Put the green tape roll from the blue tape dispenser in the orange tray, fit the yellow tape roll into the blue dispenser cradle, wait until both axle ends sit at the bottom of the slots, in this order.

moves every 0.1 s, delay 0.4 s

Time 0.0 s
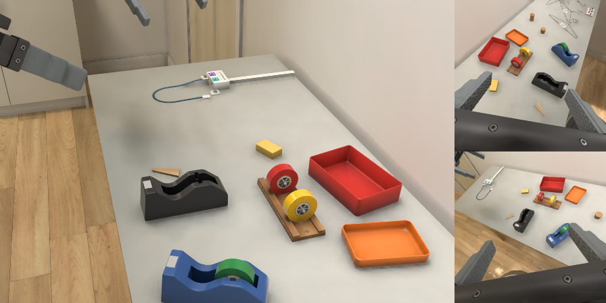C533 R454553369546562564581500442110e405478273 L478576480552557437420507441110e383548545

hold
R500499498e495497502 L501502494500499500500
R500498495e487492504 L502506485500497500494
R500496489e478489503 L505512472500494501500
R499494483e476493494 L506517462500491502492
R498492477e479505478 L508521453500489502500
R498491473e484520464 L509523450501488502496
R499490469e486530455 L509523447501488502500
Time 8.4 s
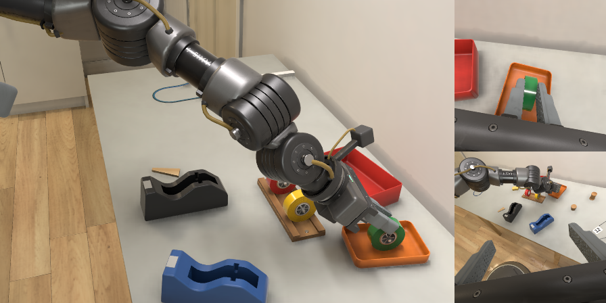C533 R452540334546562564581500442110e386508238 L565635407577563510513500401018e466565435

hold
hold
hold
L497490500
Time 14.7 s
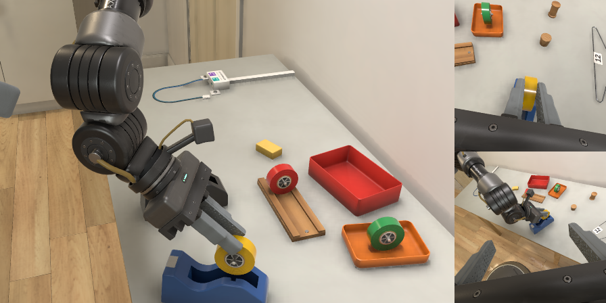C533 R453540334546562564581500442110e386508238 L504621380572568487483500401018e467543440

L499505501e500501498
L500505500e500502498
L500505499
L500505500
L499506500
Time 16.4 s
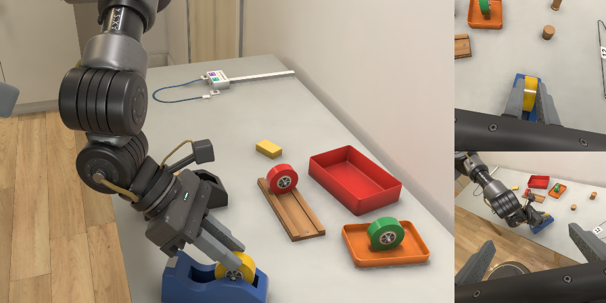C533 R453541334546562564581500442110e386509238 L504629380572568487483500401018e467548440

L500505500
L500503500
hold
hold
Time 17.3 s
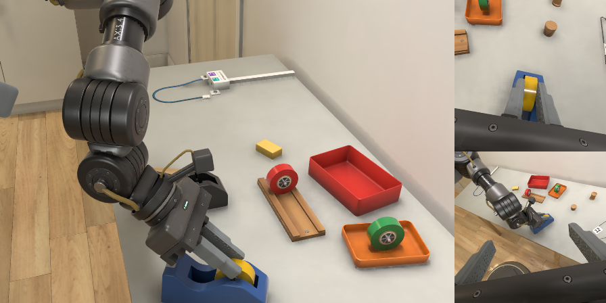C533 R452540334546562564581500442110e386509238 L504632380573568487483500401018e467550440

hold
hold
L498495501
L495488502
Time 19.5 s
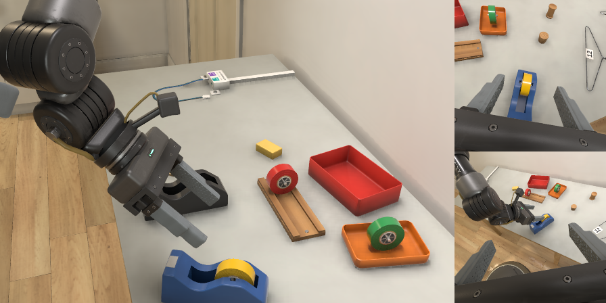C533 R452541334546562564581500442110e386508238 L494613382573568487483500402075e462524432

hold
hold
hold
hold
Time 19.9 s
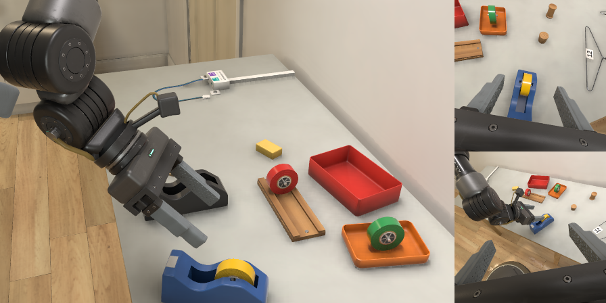C533 R452541334546562564581500442110e386508238 L494613382573568487483500402075e462524432

hold
hold
hold
hold
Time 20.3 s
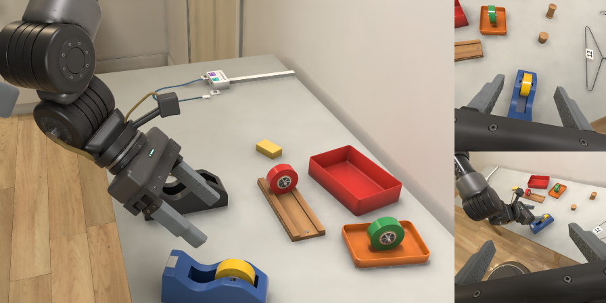C533 R452541334546562564581500442110e386508238 L494613382573568487483500402075e462524432

hold
hold
hold
hold
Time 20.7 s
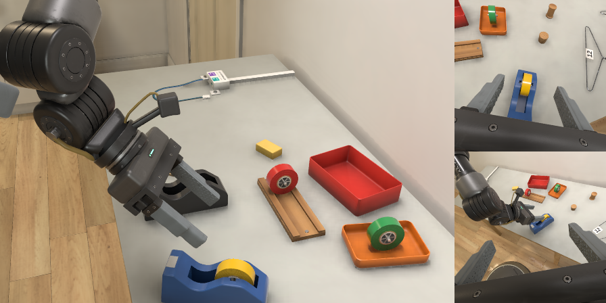C533 R452541334546562564581500442110e386508238 L494613382573568487483500402075e462524432

hold
hold
hold
hold
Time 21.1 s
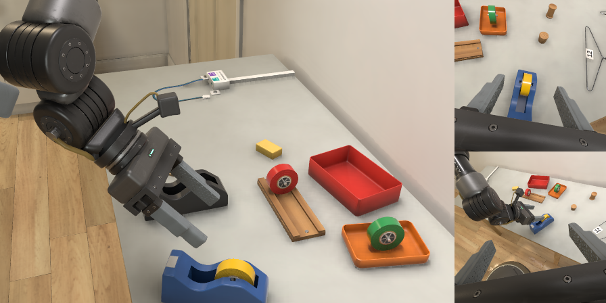C533 R452541334546562564581500442110e386508238 L494613382573568487483500402075e462524432

done
